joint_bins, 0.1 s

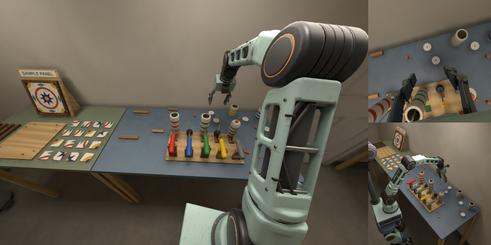R joints -1 31 9 84 -6 50 1, 648 77 225, 27 4 -96, 17 -99 1, 80. Torso joints 397. Base. Camera -1 152 675, 68 14 -72, 21 -98 0

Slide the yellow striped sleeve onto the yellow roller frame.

131 135 126 121 128 123 127 152 128 128 128 128
